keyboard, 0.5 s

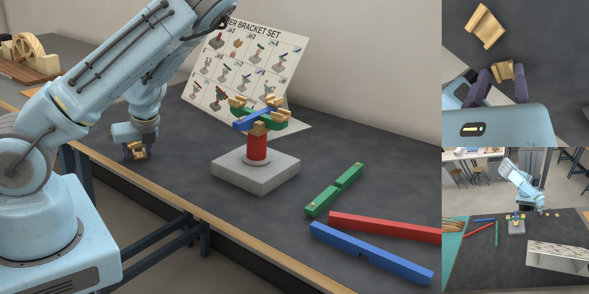R -185 513 1005, -8 97 25, 94 -1 33, 46. Base. Camera 1352, 0 45 90, 100 0 0

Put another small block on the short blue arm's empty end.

> a2 f1 s1 x20
